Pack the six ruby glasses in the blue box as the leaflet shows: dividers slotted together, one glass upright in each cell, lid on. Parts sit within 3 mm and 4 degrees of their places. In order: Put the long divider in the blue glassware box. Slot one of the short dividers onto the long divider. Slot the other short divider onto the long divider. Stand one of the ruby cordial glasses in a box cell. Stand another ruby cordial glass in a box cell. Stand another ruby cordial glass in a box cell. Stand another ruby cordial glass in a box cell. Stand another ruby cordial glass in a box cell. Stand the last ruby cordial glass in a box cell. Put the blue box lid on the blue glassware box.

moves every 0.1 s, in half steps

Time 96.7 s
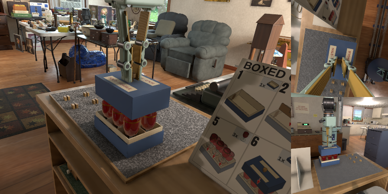C523 R490541382501600501425502434020e407378351

hold
hold
hold
hold
hold
hold
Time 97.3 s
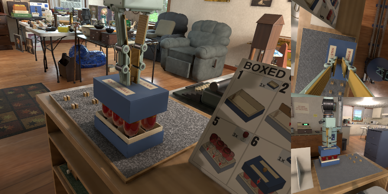C523 R490542382500600501425500434020e408379351

R500514500
R502530499497500500500
R502550499
R500554500
R500546500
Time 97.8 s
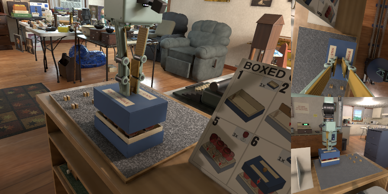C523 R490551382499600499425499434020e412384353

R500532500
R500520500
R500518500
R500514500
R500510500
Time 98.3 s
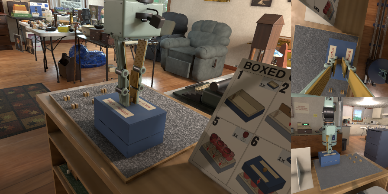C523 R490557382500600499425499434020e414388354

R500506500
R500506500
hold
hold
R500500500
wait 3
R500500500500500500518
hold
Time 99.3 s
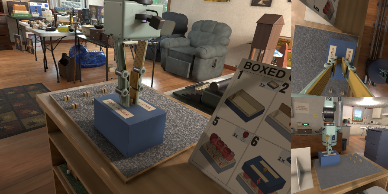C523 R490558382500600500425500434020e414388354

hold
hold
hold
hold
R500496500
R500484500
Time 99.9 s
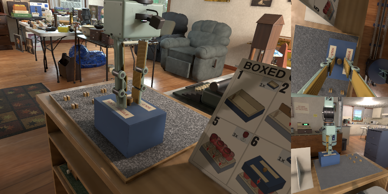C523 R490557382500600500425500434038e414388354

R500464500
R499438498
R499422498
R500422500
R503438500
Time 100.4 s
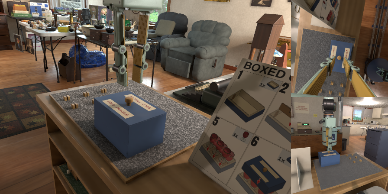C523 R490540382501600500425501434038e407378351

R500460500
R500476500
hold
hold
hold
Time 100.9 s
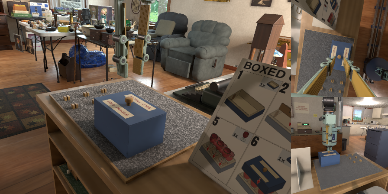C523 R490536382500600500425500434038e405376350

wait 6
R498500501
hold
hold
hold
hold
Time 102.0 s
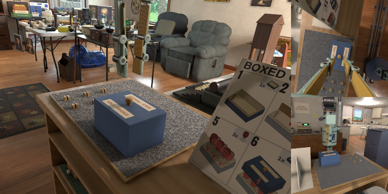C523 R490536382500600500425500434038e405376350

hold
hold
hold
hold
hold
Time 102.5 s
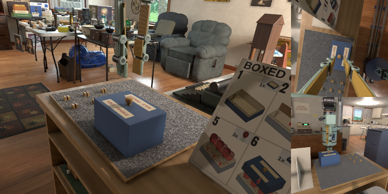C523 R490536382500600500425500434038e405376350

done
